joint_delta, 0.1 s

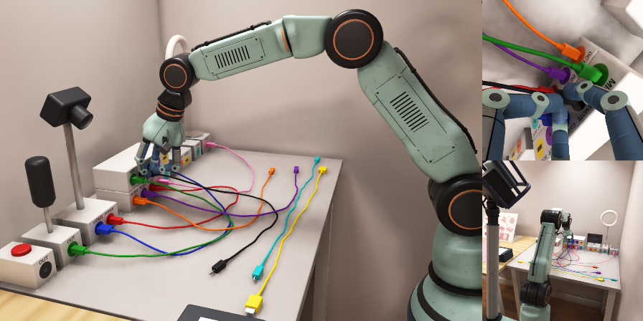R joints -5 19 76 -4 50 6, 644 40 84, 37 -1 -93, 93 1 37, 6, tips 0 -8 132, 12 3 145, -12 3 145. Torso joints 51. Base. Camera 150 843 446, 30 -89 -35, -95 -32 -2

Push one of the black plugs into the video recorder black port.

R500505492500501500494t500503499i481494489m519494489 B500500500
